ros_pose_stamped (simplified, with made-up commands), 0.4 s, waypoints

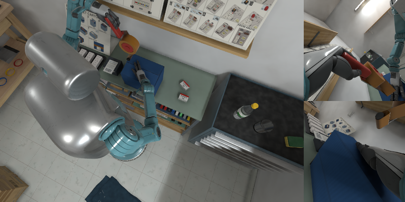R 389 112 997, 20 38 -91, 43 80 42, 30, tips 55 105 74, 27 145 94, 4 154 102. L 372 245 1393, 21 -50 -84, -30 79 -54, 16, tips 16 -30 124, 23 -61 125, 4 -60 126. Base. Camera 59 -374 2072, 23 25 -94, 72 -69 -1
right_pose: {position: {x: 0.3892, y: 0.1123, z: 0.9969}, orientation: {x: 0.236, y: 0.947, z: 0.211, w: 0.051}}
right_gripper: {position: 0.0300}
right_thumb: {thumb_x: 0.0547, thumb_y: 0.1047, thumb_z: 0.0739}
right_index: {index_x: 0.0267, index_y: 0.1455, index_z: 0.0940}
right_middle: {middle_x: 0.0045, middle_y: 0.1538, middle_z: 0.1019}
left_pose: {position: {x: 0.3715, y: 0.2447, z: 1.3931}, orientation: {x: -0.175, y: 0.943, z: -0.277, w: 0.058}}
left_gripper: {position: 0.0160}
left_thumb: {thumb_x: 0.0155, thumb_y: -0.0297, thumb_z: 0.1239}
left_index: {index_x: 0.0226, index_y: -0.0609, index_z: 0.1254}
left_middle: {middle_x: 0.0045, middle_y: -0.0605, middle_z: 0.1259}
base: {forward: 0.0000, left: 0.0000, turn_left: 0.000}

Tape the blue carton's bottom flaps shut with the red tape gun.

right_pose: {position: {x: 0.3848, y: 0.1097, z: 0.9769}, orientation: {x: 0.236, y: 0.949, z: 0.203, w: 0.050}}
right_gripper: {position: 0.0283}
right_thumb: {thumb_x: 0.0561, thumb_y: 0.1044, thumb_z: 0.0743}
right_index: {index_x: 0.0269, index_y: 0.1422, index_z: 0.0980}
right_middle: {middle_x: 0.0041, middle_y: 0.1536, middle_z: 0.1012}
left_pose: {position: {x: 0.3816, y: 0.1620, z: 1.3581}, orientation: {x: -0.176, y: 0.942, z: -0.278, w: 0.059}}
left_gripper: {position: 0.0012}
left_thumb: {thumb_x: 0.0200, thumb_y: -0.0571, thumb_z: 0.1137}
left_index: {index_x: 0.0198, index_y: -0.0412, index_z: 0.1170}
left_middle: {middle_x: 0.0048, middle_y: -0.0505, middle_z: 0.1211}
base: {forward: 0.0001, left: -0.0004, turn_left: 0.000}
